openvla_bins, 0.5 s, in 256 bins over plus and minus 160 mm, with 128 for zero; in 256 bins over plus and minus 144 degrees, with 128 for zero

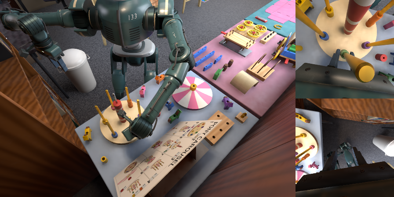R -420 -153 724, 3 56 83, -87 -39 30, 49. L -72 145 712, -24 22 95, 79 -53 32, 29. Base. Camera 750, -3 -56 -83

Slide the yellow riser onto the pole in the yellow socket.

133 138 126 127 127 127 104 128 121 118 128 128 128 83 128 128 128
